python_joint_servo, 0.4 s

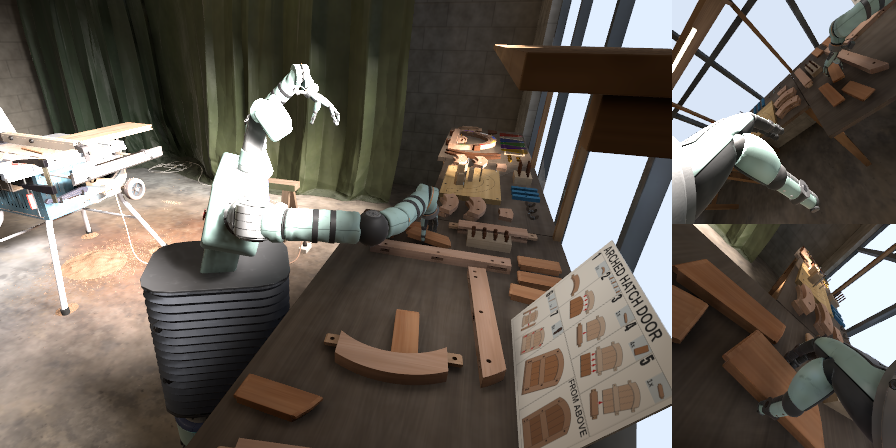R joints 98 37 -68 62 103 -63 17, 703 -31 29, 0 0 -100, 70 71 0, 53, tips 13 6 105, 17 72 105, 3 72 105. L joints 120 116 -54 105 156 -118 51, 398 391 347, 0 0 -100, -96 29 0, 81, tips 13 10 103, 18 -89 104, 3 -90 105. Torso joints 127. Base. Camera 167 -1163 641, 16 89 -43, 98 -17 1
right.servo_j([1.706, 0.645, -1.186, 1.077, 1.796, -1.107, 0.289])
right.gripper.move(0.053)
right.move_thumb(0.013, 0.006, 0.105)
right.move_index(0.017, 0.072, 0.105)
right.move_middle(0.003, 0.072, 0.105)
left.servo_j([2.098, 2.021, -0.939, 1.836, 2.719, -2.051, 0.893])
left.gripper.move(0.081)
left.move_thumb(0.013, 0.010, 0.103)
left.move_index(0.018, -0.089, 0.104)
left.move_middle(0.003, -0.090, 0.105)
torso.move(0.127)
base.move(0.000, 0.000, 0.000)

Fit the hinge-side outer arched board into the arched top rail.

right.servo_j([1.773, 0.870, -1.245, 1.336, 1.785, -1.155, 0.579])
right.gripper.move(0.038)
right.move_thumb(0.015, 0.038, 0.099)
right.move_index(0.017, 0.052, 0.103)
right.move_middle(0.003, 0.060, 0.103)
left.servo_j([2.099, 2.020, -0.936, 1.837, 2.721, -2.055, 0.898])
